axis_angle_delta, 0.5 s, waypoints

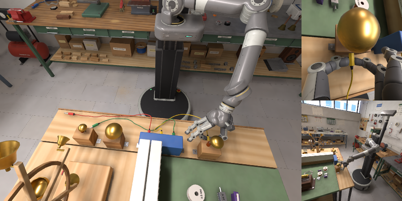R 694 185 50, 51 -31 -80, -12 -95 29, 6, tips 0 -16 156, 30 95 176, 0 13 159, -30 95 176. Base. Camera 999 -62 760, -60 -6 -80, -8 100 -1

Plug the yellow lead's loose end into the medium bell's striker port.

position: 0.0 0.0 0.4; rotation: -0.95 -0.26 0.19 0.4; gripper: 1.0; thumb: 0.0 -0.3 0.0; index: 0.0 0.0 0.0; middle: 0.0 0.2 0.0; ring: 0.0 0.1 0.0
base: 0.0 0.0 0.0
